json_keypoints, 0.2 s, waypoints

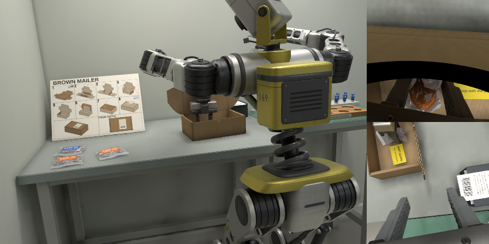R 553 -172 233, 7 46 -88, 100 2 9, 56. L 481 83 22, 0 0 -100, -14 -99 0, 42. Base. Camera -831 493 386, 95 -23 -23, -25 -97 -7
{"right": {"points": [544.9, -227.1, 339.4, 515.3, -172.2, 230.0, 591.1, -170.8, 236.7]}, "left": {"points": [481.5, 83.0, 142.4, 476.5, 52.4, 22.4, 485.4, 113.7, 22.4]}, "base": [0.0, 0.0, 0.000]}

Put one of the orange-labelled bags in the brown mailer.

{"right": {"points": [544.9, -226.7, 339.7, 515.1, -172.2, 230.2, 591.0, -170.7, 236.8]}, "left": {"points": [480.6, 83.5, 142.5, 475.5, 51.7, 22.6, 485.3, 115.1, 22.5]}, "base": [-0.4, 0.0, 0.000]}
